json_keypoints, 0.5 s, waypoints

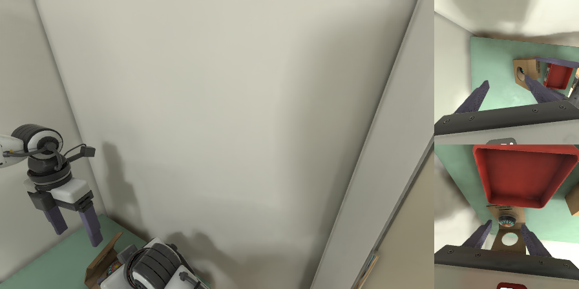R 516 175 47, 52 49 -70, -68 73 0, 82. L 565 268 133, 1 1 -100, -44 -90 -2, 102. Base. Camera 160 -15 570, 87 -15 -47, -16 -99 0
{"right": {"points": [453.3, 115.9, 131.3, 550.6, 137.4, 47.1, 480.5, 212.1, 47.4]}, "left": {"points": [563.6, 265.8, 253.1, 537.8, 213.1, 132.0, 591.9, 322.1, 134.2]}, "base": [0.0, 0.0, 0.000]}

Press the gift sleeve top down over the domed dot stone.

{"right": {"points": [469.4, 132.4, 106.2, 566.0, 155.1, 22.4, 498.0, 227.6, 22.6]}, "left": {"points": [563.5, 265.7, 253.1, 537.7, 213.0, 132.1, 591.8, 321.9, 134.2]}}
